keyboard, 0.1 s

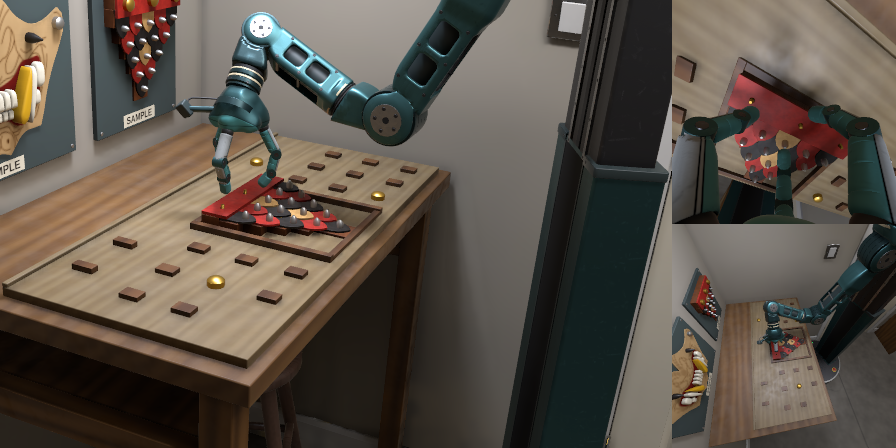R -133 516 1382, 0 100 -1, 39 0 92, 67, tips 0 -41 152, 36 21 153, -37 21 153. Base. Camera 601, 3 39 92, 100 -7 0

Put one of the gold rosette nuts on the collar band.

-
